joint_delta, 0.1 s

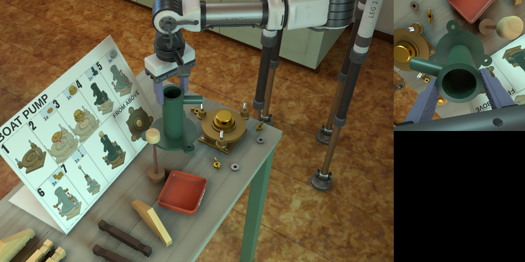R joints -9 106 93 80 75 90 -124, 743 -305 978, 1 1 -100, 80 -60 0, 60. Torso joints 616. Camera 1557 1 1787, -65 -19 -74, -29 96 0

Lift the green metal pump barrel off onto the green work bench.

R501466530509527464491490
